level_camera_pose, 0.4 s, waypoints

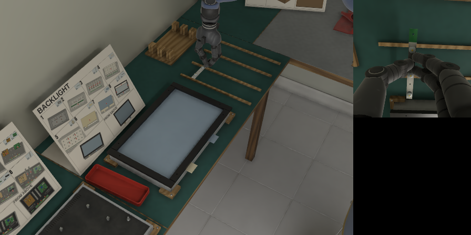R 137 1230 1477, 0 100 0, 83 -1 -55, 0, tips 0 -8 176, 15 9 178, -15 9 178. Base. Camera 1304, 0 74 68, 100 0 0
R534808619500600500583499445000t500500500i500500500m500500500 B500500500

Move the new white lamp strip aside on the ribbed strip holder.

R526815625501600501584500446000t500514493i500489495m500489495 B500500499
